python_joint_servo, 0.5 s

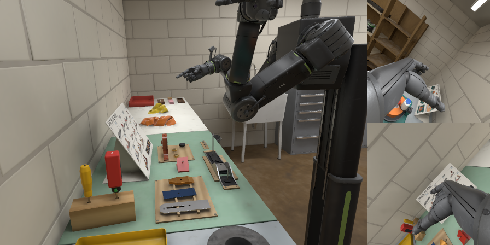R joints 18 27 -16 133 26 -64 109, 518 -92 1273, 43 89 -18, 85 -46 -24, 60, tips 13 -11 103, 13 87 104, 5 37 62, -8 34 56, -18 32 53. L joints 49 -5 30 136 -65 -71 73, 365 523 1452, 68 72 -14, 72 -69 -5, 81, tips 13 10 103, 18 -89 104, 3 -90 105, -11 -90 102, -24 -88 86. Torso joints 922. Base. Camera 427 993 1357, 10 -96 -27, -100 -9 -3
right.servo_j([0.307, 0.470, -0.281, 2.326, 0.461, -1.109, 1.894])
right.gripper.move(0.060)
right.move_thumb(0.013, -0.011, 0.103)
right.move_index(0.013, 0.087, 0.104)
right.move_middle(0.005, 0.037, 0.062)
right.move_ring(-0.008, 0.034, 0.056)
right.move_little(-0.018, 0.032, 0.053)
left.servo_j([0.853, -0.084, 0.531, 2.368, -1.133, -1.245, 1.276])
left.gripper.move(0.081)
left.move_thumb(0.013, 0.010, 0.103)
left.move_index(0.018, -0.089, 0.104)
left.move_middle(0.003, -0.090, 0.105)
left.move_ring(-0.011, -0.090, 0.102)
left.move_little(-0.024, -0.088, 0.086)
torso.move(0.922)
base.move(0.000, 0.000, 0.000)

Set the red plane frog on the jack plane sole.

right.servo_j([0.291, 0.549, -0.378, 2.209, 0.528, -0.963, 1.691])
right.gripper.move(0.046)
right.move_thumb(0.013, -0.001, 0.104)
right.move_index(0.013, 0.081, 0.105)
right.move_middle(0.005, 0.036, 0.063)
right.move_ring(-0.009, 0.034, 0.055)
right.move_little(-0.018, 0.033, 0.050)
